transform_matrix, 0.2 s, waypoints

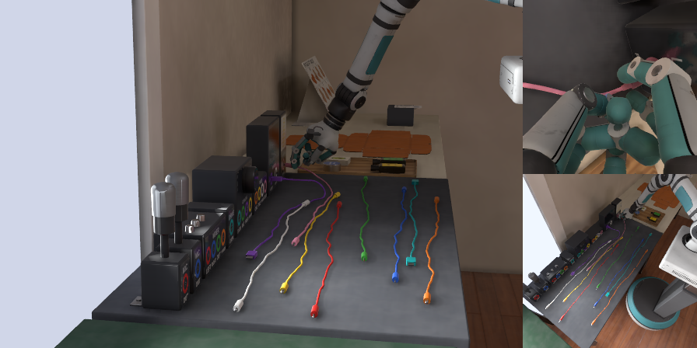R 679 -301 33, 53 -3 -85, 22 -96 17, 24, tips 0 14 124, 25 -8 147, 16 21 147, 16 -11 102, 22 8 79. Base. Camera 359 1984 519, 19 -96 -21, -98 -19 0
matrix: 0.821 0.216 0.529 0.679 0.271 -0.962 -0.027 -0.301 0.503 0.166 -0.848 0.033; gripper: 0.024; thumb: 0.000 0.014 0.124; index: 0.025 -0.008 0.147; middle: 0.016 0.021 0.147; ring: 0.016 -0.011 0.102; little: 0.022 0.008 0.079
base: 0.000 0.000 0.000

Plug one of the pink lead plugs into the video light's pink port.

matrix: 0.821 0.216 0.529 0.679 0.271 -0.962 -0.028 -0.301 0.503 0.166 -0.848 0.032; gripper: 0.035; thumb: 0.000 0.028 0.100; ring: 0.012 -0.017 0.093; little: 0.020 0.006 0.094
